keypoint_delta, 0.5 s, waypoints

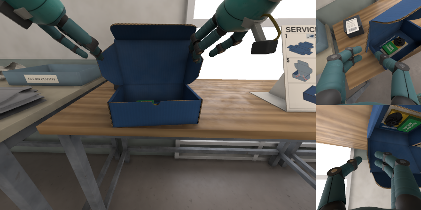R 121 14 327, -18 60 78, -95 10 -30, 30, tips 0 -24 145, 12 23 147, -12 23 147. L -159 11 311, 24 65 72, 84 23 -49, 30, tips 0 24 146, 12 -23 147, -12 -23 146. Base. Head -1 26. Camera 198, 0 44 90, 100 0 0

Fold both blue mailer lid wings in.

R492516519496500497512498504t500505500i500495500m500494500 L507516525495498503511502494t500495499i500505500m500505500
